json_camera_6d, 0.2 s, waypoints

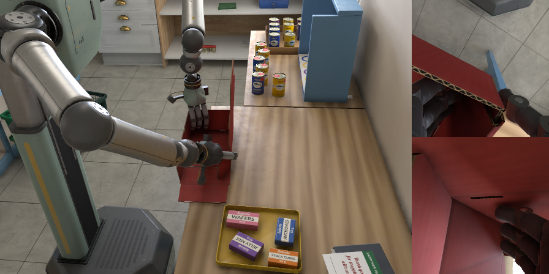R 58 55 1300, 49 4 87, -86 -9 49, 49, tips 0 -37 145, 23 25 143, 0 30 147, -23 30 147. L -36 -59 1471, 6 81 58, -33 -53 78, 37, tips 0 29 145, 23 -28 147, 0 -26 147, -23 -39 147. Base. Camera 1642, -5 -81 -58
{"right": {"position": [0.058, 0.055, 1.300], "rotation": [-0.103, 0.995, 0.009, -0.864, -0.094, 0.494], "gripper": 0.049, "thumb": [0.000, -0.037, 0.145], "index": [0.023, 0.025, 0.143], "middle": [0.000, 0.030, 0.147], "ring": [-0.023, 0.030, 0.147]}, "left": {"position": [-0.036, -0.059, 1.471], "rotation": [-0.943, 0.236, -0.235, -0.327, -0.531, 0.782], "gripper": 0.037, "thumb": [0.000, 0.029, 0.145], "index": [0.023, -0.028, 0.147], "middle": [0.000, -0.026, 0.147], "ring": [-0.023, -0.039, 0.147]}, "base": [0.000, 0.000, 0.000]}

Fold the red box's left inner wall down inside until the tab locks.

{"right": {"position": [0.057, 0.072, 1.305], "rotation": [-0.109, 0.994, -0.009, -0.860, -0.090, 0.502], "gripper": 0.047, "thumb": [0.000, -0.034, 0.145], "index": [0.023, 0.030, 0.146], "middle": [0.000, 0.030, 0.147], "ring": [-0.023, 0.030, 0.147]}, "left": {"position": [-0.024, -0.061, 1.472], "rotation": [-0.991, 0.112, -0.067, -0.120, -0.575, 0.810], "gripper": 0.033, "thumb": [0.000, 0.024, 0.145], "index": [0.023, -0.028, 0.147], "middle": [0.000, -0.027, 0.147], "ring": [-0.023, -0.039, 0.147]}, "base": [0.000, 0.000, 0.000]}
